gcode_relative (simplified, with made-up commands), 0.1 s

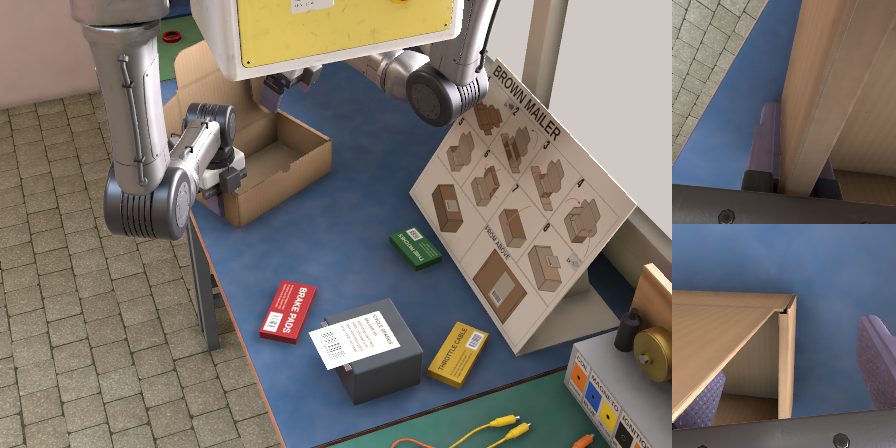R 455 -81 982, 20 24 -95, 59 -80 -8, 94. L 289 103 887, 0 0 -100, 43 -91 0, 9. Base. Camera -941 333 1916, 71 -26 -66, -35 -94 0

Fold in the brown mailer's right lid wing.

T1 G91 G1 X8.7 Y4.2 Z-1.2
T2 G91 G1 X0.0 Y0.0 Z0.0 A0.0 B0.0 C0.0 S0.0
